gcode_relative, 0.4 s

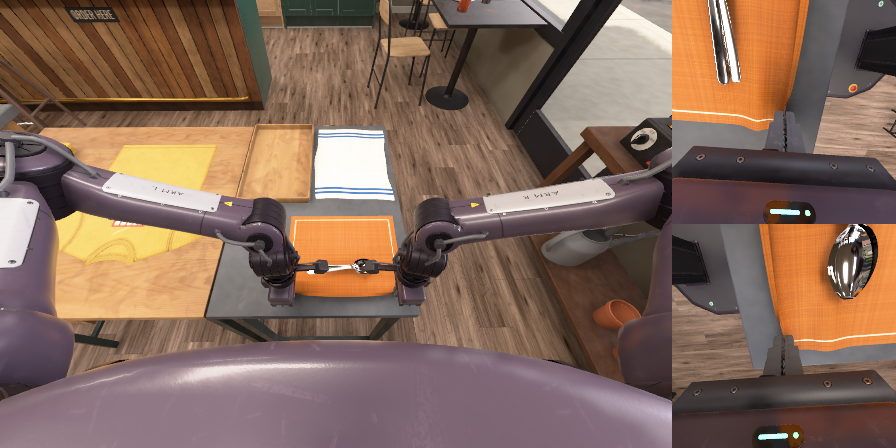R 319 -159 25, 0 0 -100, 100 1 0, 2. L 317 116 26, 0 0 -100, -100 0 0, 2. Base. Head 0 57. Camera 125 0 647, 54 0 -84, 0 -100 0

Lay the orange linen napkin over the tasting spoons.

T1 G91 G1 X25.1 Y0.2 Z36.5 A0.0 B0.0 C0.0 S4.2
T2 G91 G1 X26.1 Y-0.3 Z35.7 A0.0 B0.0 C0.0 S5.1
